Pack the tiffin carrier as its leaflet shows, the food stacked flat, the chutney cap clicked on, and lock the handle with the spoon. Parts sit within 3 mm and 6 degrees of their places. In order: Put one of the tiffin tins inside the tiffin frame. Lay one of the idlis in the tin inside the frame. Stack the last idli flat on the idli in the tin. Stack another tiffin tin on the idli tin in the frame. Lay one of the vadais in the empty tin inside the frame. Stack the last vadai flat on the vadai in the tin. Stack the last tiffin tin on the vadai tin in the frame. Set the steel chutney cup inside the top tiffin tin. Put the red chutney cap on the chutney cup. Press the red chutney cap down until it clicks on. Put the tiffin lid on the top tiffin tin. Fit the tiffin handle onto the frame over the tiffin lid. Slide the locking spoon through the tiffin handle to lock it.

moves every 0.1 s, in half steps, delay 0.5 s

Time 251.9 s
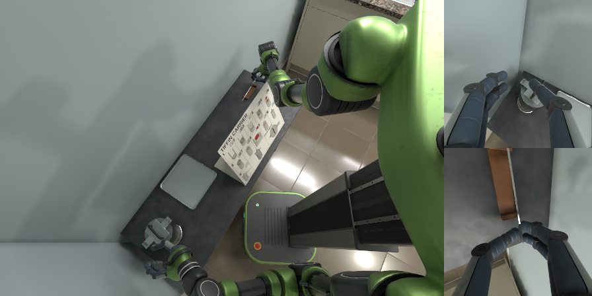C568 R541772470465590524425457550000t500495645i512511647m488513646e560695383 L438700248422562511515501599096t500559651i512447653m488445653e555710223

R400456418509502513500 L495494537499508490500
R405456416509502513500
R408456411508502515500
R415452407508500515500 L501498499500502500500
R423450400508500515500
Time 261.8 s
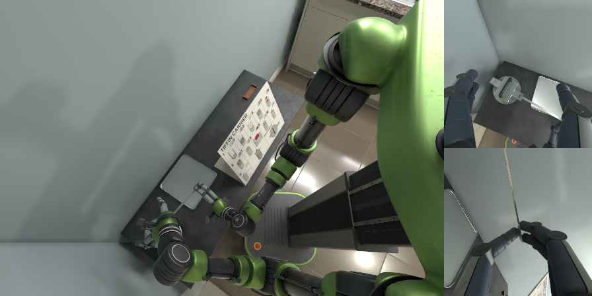C568 R468740304426490567514401500000t500494646i512510647m488512646e565710332 L435698268436574520530500595126t500575645i512427647m488426646e534707227

R496498493
hold
hold
hold
hold
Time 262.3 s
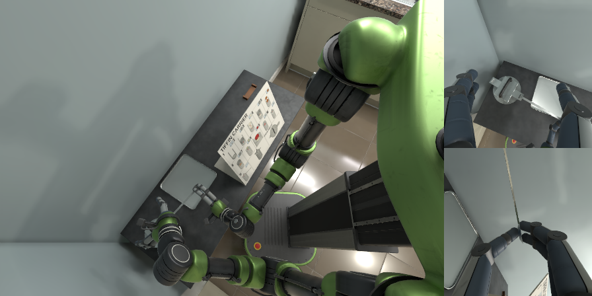C568 R466740302426490567514401500000t500494646i512510647m488512646e564710330 L435698268436574520530500595126t500575645i512427647m488426646e534707227

R489500488
R476500473
R462498459
R457498450
R454498447
R453498445
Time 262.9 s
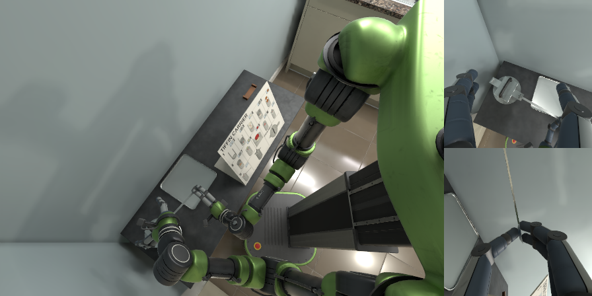C568 R466740301426490567514401500000t500494646i512510647m488512646e563710329 L435698268436574520530500595126t500575645i512427647m488426646e534707227

R454498447
R457498450
R466498460
R476498473
R488498487
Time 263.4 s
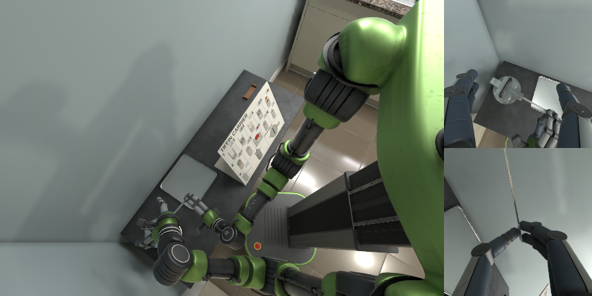C568 R455740290426490567514401500000t500494646i512510647m488512646e554708318 L435698268436574520530500595126t500575645i512427647m488426646e534707227

hold
hold
hold
hold
R501500499
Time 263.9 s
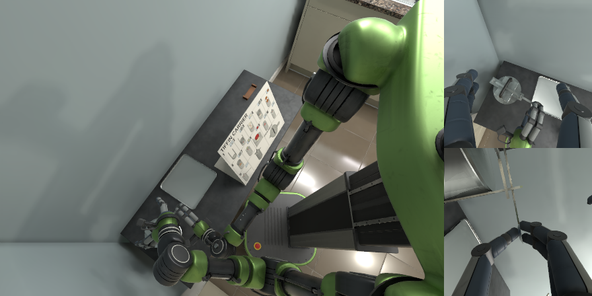C568 R449740283426490567514401500000t500494646i512510647m488512646e546705309 L435698268436574520530500595126t500575645i512427647m488426646e534707227

R500500497
R496500493
R493500490
R492498488
R493500493
R496498496
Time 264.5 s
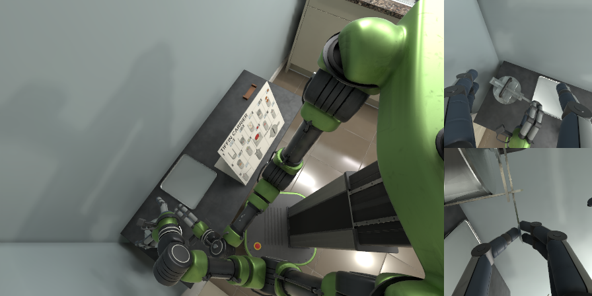C568 R449740283426490567514401500000t500494646i512510647m488512646e546705309 L435698268436574520530500595126t500575645i512427647m488426646e534707227

hold
hold
hold
hold
R496498496
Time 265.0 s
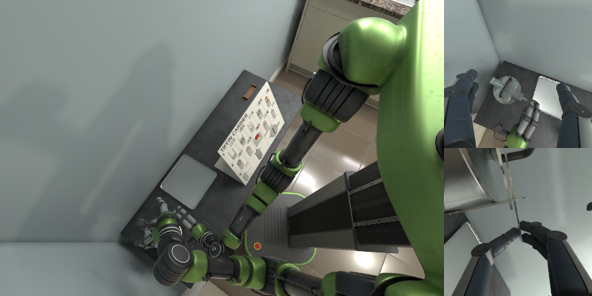C568 R447740280426490567514401500000t500494646i512510647m488512646e544704307 L435698268436574520530500595126t500575645i512427647m488426646e534707227

R492500491
R487498485501500501500
R487500485
R488498484
R492500488
hold
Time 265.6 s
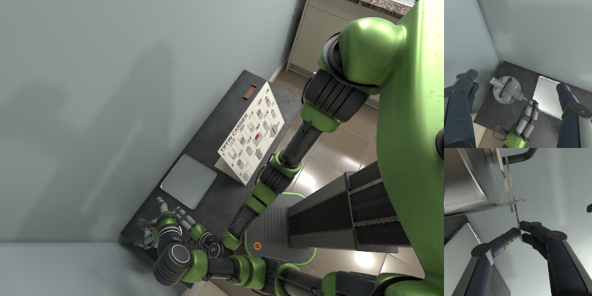C568 R446740280426490567514401500000t500494646i512510647m488512646e543703305 L435698268436574520530500595126t500575645i512427647m488426646e534707227

hold
R501498501
hold
hold
hold
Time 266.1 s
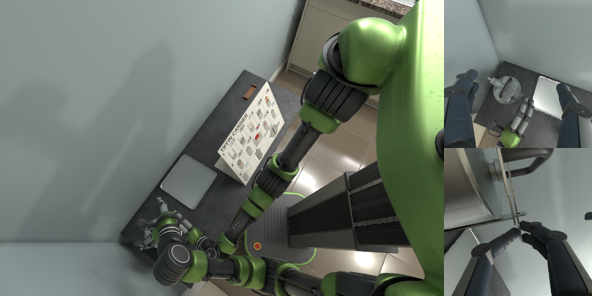C568 R443740276426489567514401499000t500494646i512510647m488512646e540701302 L435698268436574520530500595126t500575645i512427647m488426646e534707227

hold
R503500503
hold
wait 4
Rt500506497i500494497m500495498
Rt500499500i500499500m500499500
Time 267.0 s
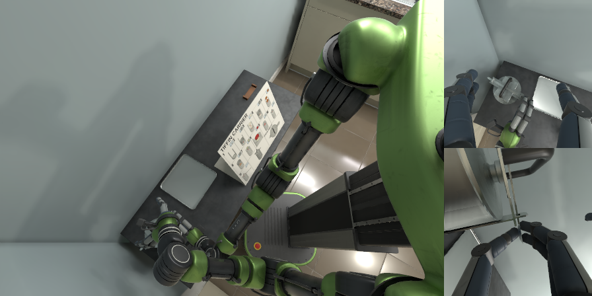C568 R443740277426489567514401499000t500494645i512510647m488512646e540701302 L435698268436574520530500595126t500575645i512427647m488426646e534707227

Rt500499500i500501500m500502500
Rt500498500i500503500m500503500
Rt500497500i500504500m500504500
Rt500488500i500508500m500508500
Rt500489500i500505500
Rm500503500
Rm500498501
hold
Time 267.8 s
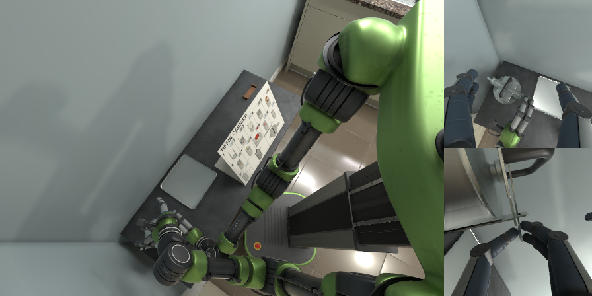C568 R443740277426489567514401499006t500491646i512513647m488515646e540701302 L435698268436574520530500595126t500575645i512427647m488426646e534707227

Rm500498500
hold
Rt500501500
hold
hold
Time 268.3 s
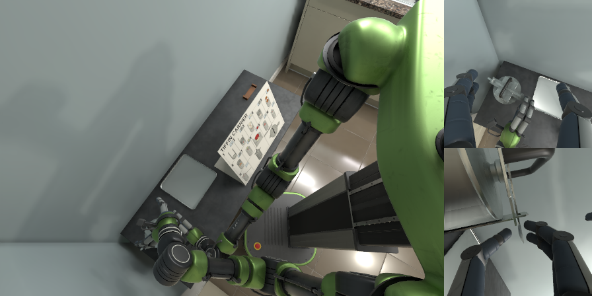C568 R443740277426489567514401499021t500480646i512518647m488519647e540701302 L435698268436574520530500595126t500575645i512427647m488426646e534707227

R515500489
R531500477
R551500464
R568498462
R589490470
R601480492
R585480536
R559486582
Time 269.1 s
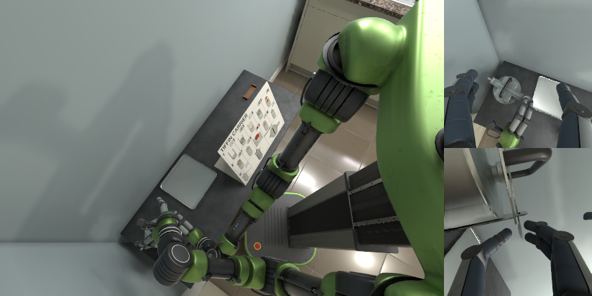C568 R447741273426489567514401499020t500481646i512518647m488518647e541701301 L435698268436574520530500595126t500575645i512427647m488426646e534707227

R530494613
R517498623
R511498619
R511498609
R508498592
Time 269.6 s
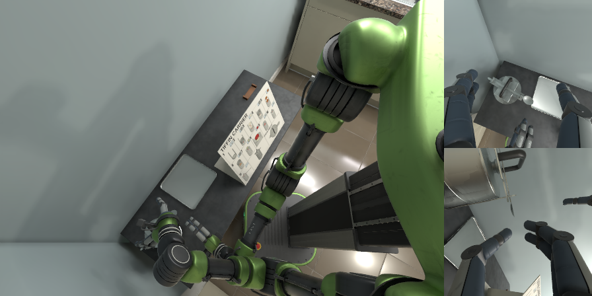C568 R464738275426490566514401500020t500481646i512518647m488518647e552706310 L435698268436574520530500595126t500575645i512427647m488426646e534707227

R506498575
R506500554
R504500537
R503500519
hold
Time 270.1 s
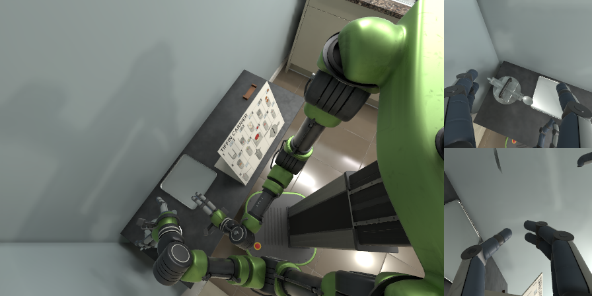C568 R467738299426490566514401500020t500481646i512518647m488518647e563710329 L435698268436574520530500595126t500575645i512427647m488426646e534707227

R501498501
hold
hold
hold
hold
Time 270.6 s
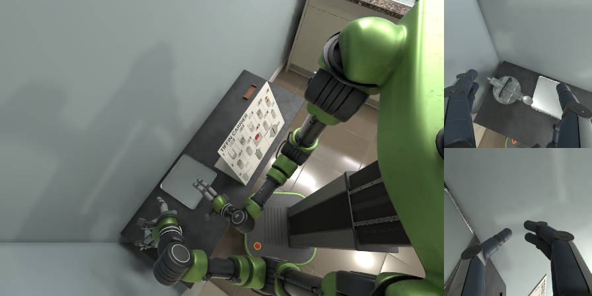C568 R467738307426489567514401500020t500481646i512518647m488518647e567710334 L435698268436574520530500595126t500575645i512427647m488426646e534707227

hold
hold
hold
hold
hold
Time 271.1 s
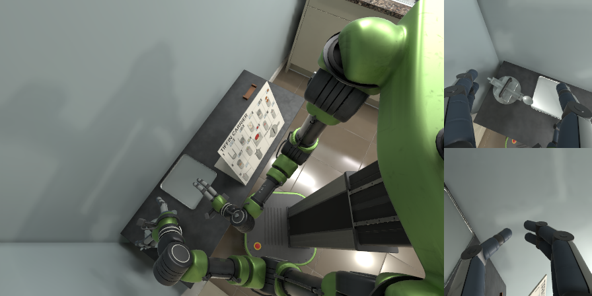C568 R467738307426489567514401499020t500481646i512518647m488518647e567710334 L435698268436574520530500595126t500575645i512427647m488426646e534707227

hold
hold
hold
hold
hold
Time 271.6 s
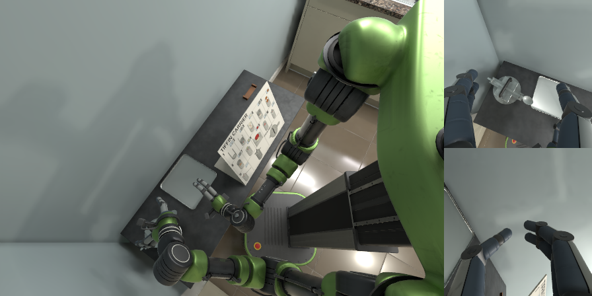C568 R467738307426489567514401499020t500481646i512518647m488518647e567710334 L435698268436574520530500595126t500575645i512427647m488426646e534707227

done
